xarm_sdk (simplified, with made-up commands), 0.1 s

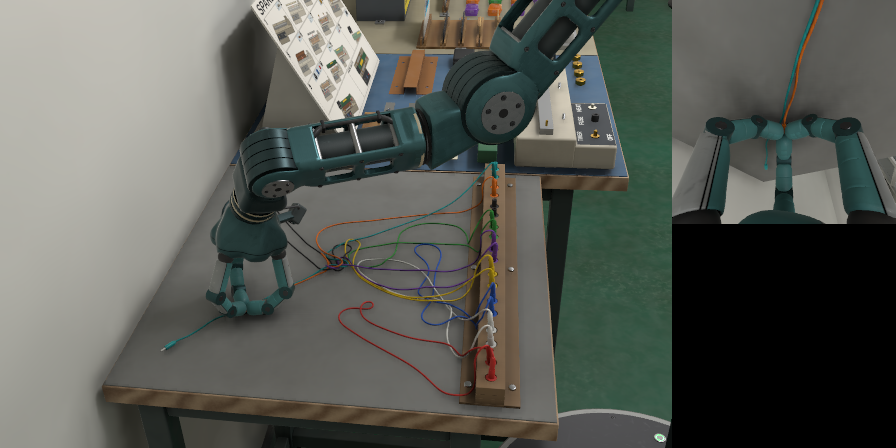R 584 169 3, 12 21 -97, -51 85 12, 3, tips 0 -10 136, 9 5 137, -8 4 136. Base. Camera 292 978 677, 16 -83 -54, -99 -16 -6
arm.set_servo_cartesian([584.0, 168.9, 2.8, 172.9, 12.3, -150.5])
arm.set_gripper_position(16)
arm.move_thumb(0.0, -9.8, 136.3)
arm.move_index(9.0, 5.2, 136.6)
arm.move_middle(-7.7, 4.4, 135.9)
base.move(0.0, 0.0, 0.0)

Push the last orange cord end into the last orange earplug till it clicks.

arm.set_servo_cartesian([583.9, 168.9, 17.9, 172.8, 12.3, -150.5])
arm.set_gripper_position(0)
arm.move_thumb(0.0, -4.8, 133.2)
arm.move_index(1.7, 1.6, 131.6)
arm.move_middle(-1.8, 1.5, 131.4)
base.move(0.1, 0.0, 0.0)
